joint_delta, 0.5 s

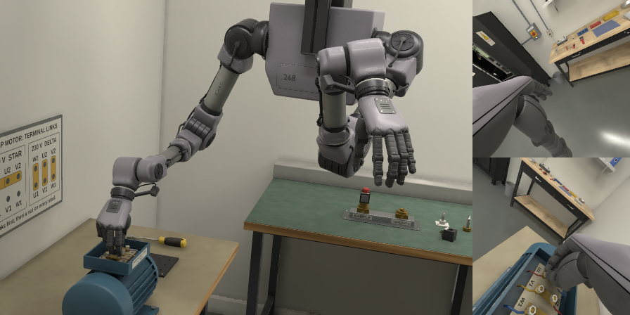R joints -13 26 99 33 -49 -12, 409 -391 217, 0 1 -100, 97 22 0, 0, tips 14 46 122, 21 54 124, 5 50 123, -12 43 56, -28 40 51. L joints 42 -13 102 -36 -110 20, 564 262 599, 0 0 -100, -80 -61 0, 96, tips 15 12 123, 26 -105 124, 5 -106 125, -16 -106 122, -40 -102 103. Torso joints 719. Base. Camera 1638 436 883, -89 -37 -26, -40 91 7

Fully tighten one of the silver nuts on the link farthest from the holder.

R496470498415511586500t503513495i499494498m500497499r500500500l500500500 L501501500500500500500 B500500500
